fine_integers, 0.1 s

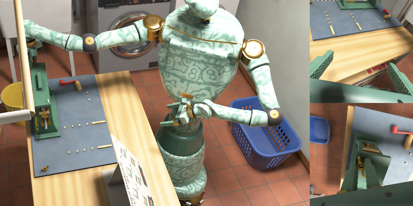R 290 -768 256, -1 0 -100, -84 54 1, 15. L 313 -64 183, 0 -85 -53, -100 -1 1, 110. Base. Camera 1549 125 1532, -69 -14 -71, -29 95 9
29027,-76820,25611,15013,-27502,-41,1529,31265,-6404,18321,16172,-16002,8829,11000,0,0,0

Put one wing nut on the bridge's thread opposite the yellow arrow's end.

29069,-76838,25463,8061,-30289,-12,0,31335,-6480,18316,16179,-16004,8818,11000,-4,7,1
